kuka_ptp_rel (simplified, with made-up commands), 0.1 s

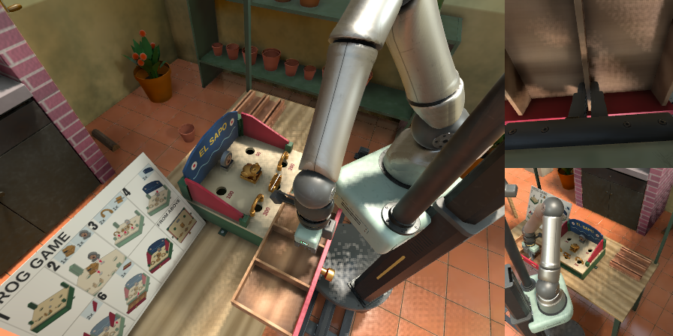R joints -52 34 48 128 -27 37 -95, -14 369 134, -14 -10 -99, 57 -82 0, 5. Torso joints 541. Base. Camera -174 615 752, 56 -28 -78, -46 -89 -1

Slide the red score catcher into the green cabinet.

GRIP(0.2)
SET_base({forward 5.6, left -9.0, turn_left 0.00})
